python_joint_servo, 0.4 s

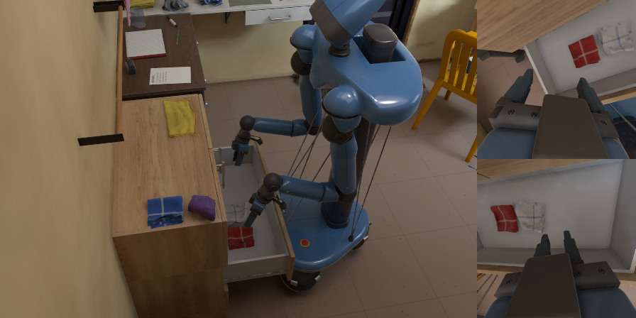R joints 9 -20 119 11 -87 -13, 366 -215 540, 25 16 -96, 11 -98 -13, 30. L joints -5 -20 132 -2 -92 -31, 372 200 612, 34 1 -94, -54 -82 -20, 90. Torso joints 426. Base. Camera 643 1333 2124, -13 -70 -71, -98 17 1
right.servo_j([0.149, -0.341, 2.081, 0.193, -1.513, -0.235])
right.gripper.move(0.030)
left.servo_j([-0.080, -0.356, 2.309, -0.033, -1.606, -0.538])
left.gripper.move(0.090)
torso.move(0.426)
base.move(0.000, 0.000, 0.000)

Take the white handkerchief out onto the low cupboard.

right.servo_j([0.178, -0.318, 1.997, 0.271, -1.484, -0.574])
